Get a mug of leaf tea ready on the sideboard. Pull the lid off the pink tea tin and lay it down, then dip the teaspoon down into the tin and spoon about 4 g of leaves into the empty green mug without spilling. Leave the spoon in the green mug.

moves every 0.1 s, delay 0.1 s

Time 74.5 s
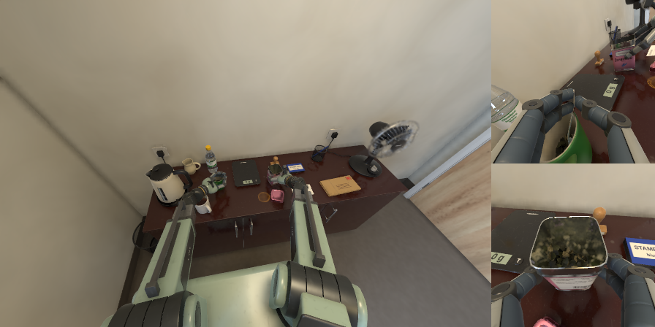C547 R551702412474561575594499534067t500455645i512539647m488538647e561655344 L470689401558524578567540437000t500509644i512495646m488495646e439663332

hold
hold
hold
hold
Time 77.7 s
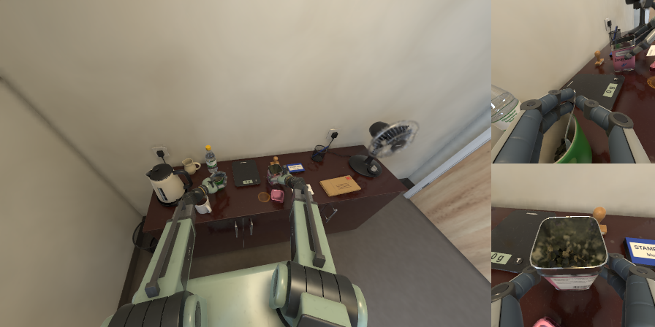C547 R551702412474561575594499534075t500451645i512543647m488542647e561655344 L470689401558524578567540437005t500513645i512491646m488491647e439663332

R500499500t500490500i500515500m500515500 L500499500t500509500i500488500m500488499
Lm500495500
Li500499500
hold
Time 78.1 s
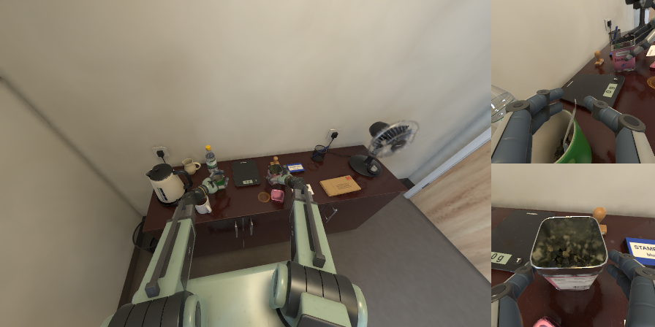C547 R551702412474561575594499534104t500439645i512560647m488559647e561655344 L470689401558524578567540437031t500525645i512477646m488477646e439663332

hold
hold
hold
hold
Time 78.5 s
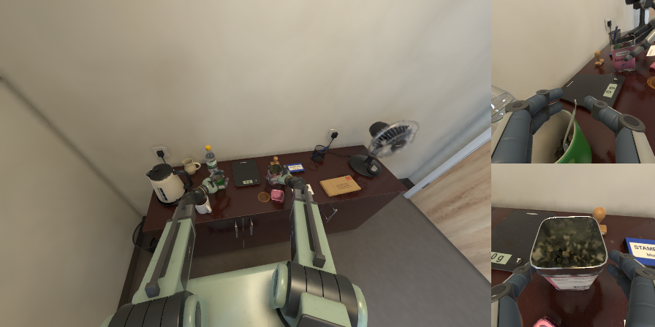C547 R551702412474561575594499534104t500439645i512560647m488560647e561655344 L470689401558524578567540437031t500525645i512477646m488477647e439662332

L499499499
L499499498
L496497494
R500498500 L492496489
R500494499 L487490484
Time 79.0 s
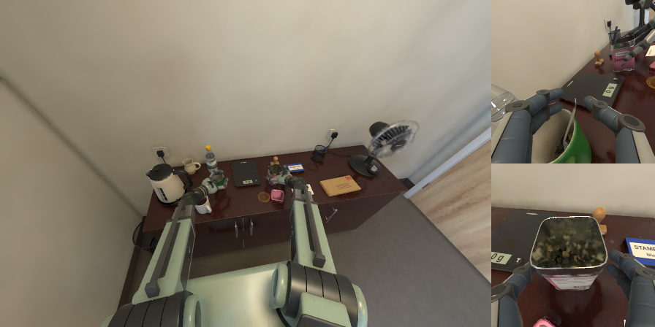C547 R551702412474561575594499534104t500439645i512560647m488560647e561655344 L469689400558524578567540437031t500525645i512477646m488477647e438662331

R501487498 L482484480
R501476495 L478473481
R502465493499500501500 L475464483
R503457492497500500500 L474457485
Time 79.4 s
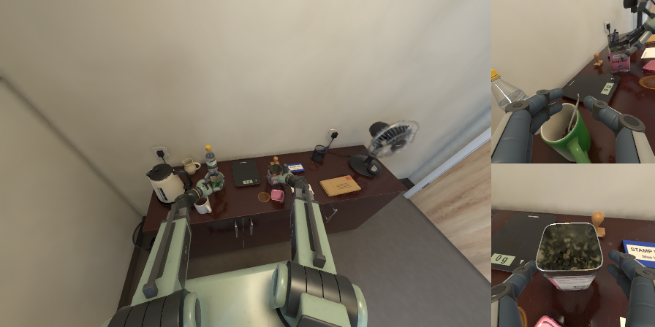C547 R551696411473561575594499534104t500439645i512560647m488560647e561650343 L463682394558524578567540437031t500525645i512477646m488477647e433656325

R503454492495501499500 L474453487
R502455492491502498500 L478459490
R502457493487504496500 L483468493
R502459494482505495500 L490481496
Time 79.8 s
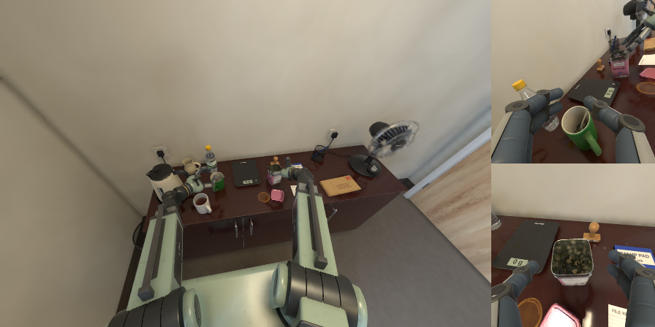C547 R552682408476567570595501533104t500439645i512560647m488560647e561635342 L455668390558525578567540437031t500525645i512477646m488477647e428645321

R502461495479507494500
R502463496478507493500 L498496499
R502465496479507493500
R502470497482506494500
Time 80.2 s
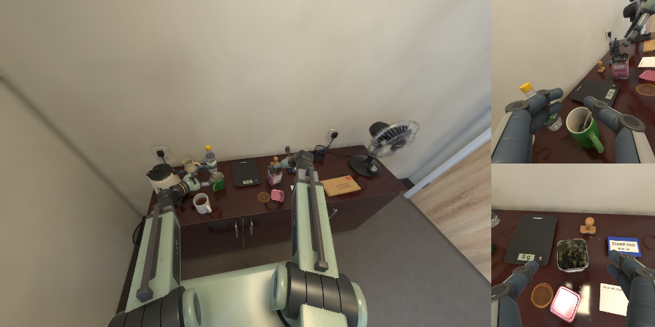C547 R553670406485583553597501526104t500439645i512560647m488560647e557619349 L454666390558525578567540437031t500525645i512477646m488477647e427643320

R502477497486505496500
R501486498492503497500
hold
hold
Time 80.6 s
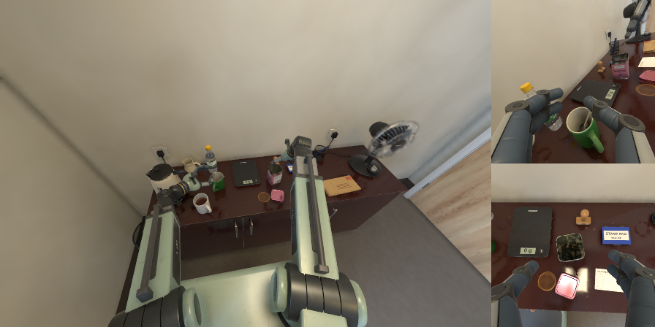C547 R554665405491590543598500521104t500439645i512560647m488560647e555611354 L454666390558524578567540437031t500525645i512477646m488477647e427643320

hold
hold
hold
hold
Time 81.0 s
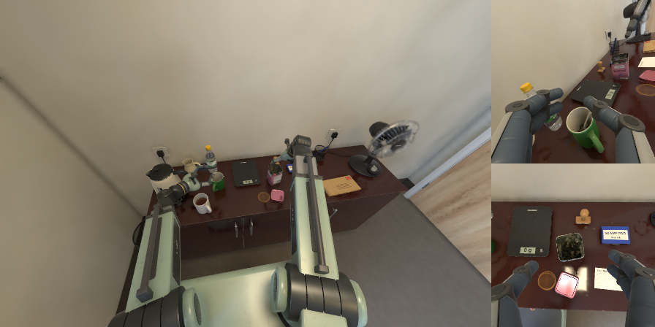C547 R554664405491590543598500521104t500439645i512560647m488560647e555611354 L454666390558524578567540437031t500525645i512477646m488477647e427643320

hold
hold
hold
hold
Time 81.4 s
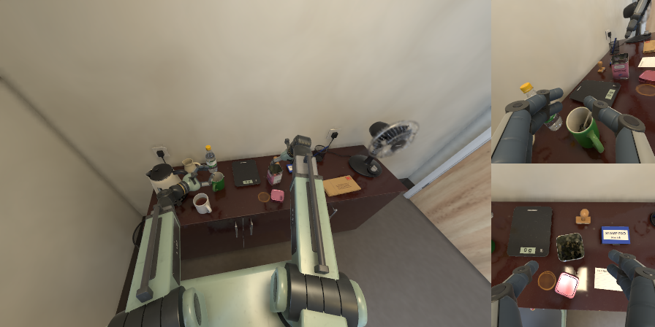C547 R554665405491590543598500521104t500439645i512560647m488560647e555611354 L454666390558524578567540437031t500525645i512477646m488477647e427643320

hold
hold
hold
hold
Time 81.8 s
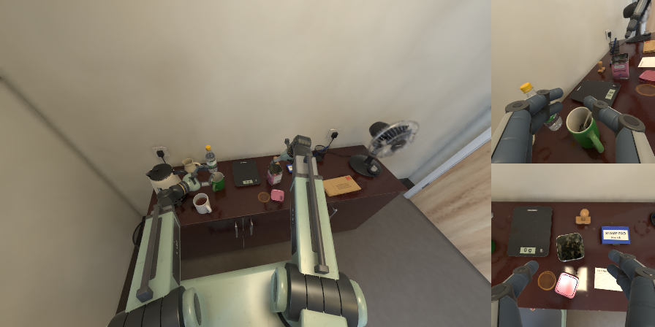C547 R554665405491590543598500521104t500439645i512560647m488560647e555611354 L454666390558524578567540437031t500525645i512477646m488477647e427643320

done
